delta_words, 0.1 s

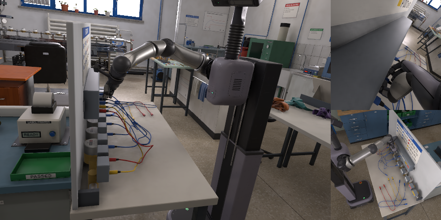R -244 319 970, -29 92 -25, -22 19 96, 0, tips 12 30 89, 15 48 92, 6 38 52, -8 36 47. Base. Camera 1352, 3 32 95, 99 -10 0

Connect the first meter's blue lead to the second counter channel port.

R right 2 away 1 tipaway 0 close 1t505521485i505478483m500500500r500500500 B500500500
